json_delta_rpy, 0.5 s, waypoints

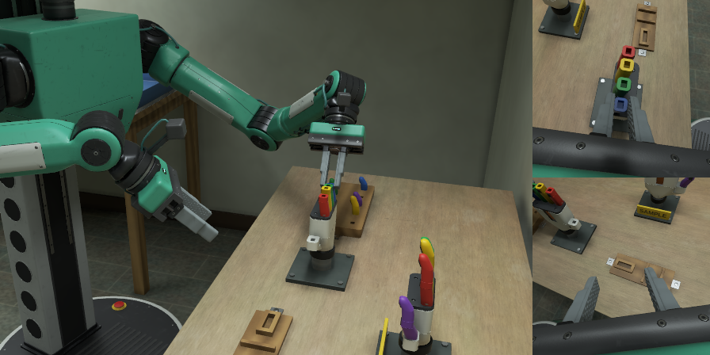R 663 -281 1007, 50 49 -71, 70 -71 0, 58. L 723 58 965, 19 -65 -74, -97 -26 -2, 17. Base. Camera 1161 -931 1431, -47 79 -39, 86 51 1

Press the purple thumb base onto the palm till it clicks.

{"right": {"position": {"x": -0.1, "y": 0.7, "z": 0.3}}, "left": {"position": {"x": -1.4, "y": 6.2, "z": 8.0}, "rotation": {"roll": 0.3, "pitch": -0.2, "yaw": -0.2}, "grip": 0.31}, "base": {"forward": 0.0, "left": -0.2, "turn_left": 0.0}}
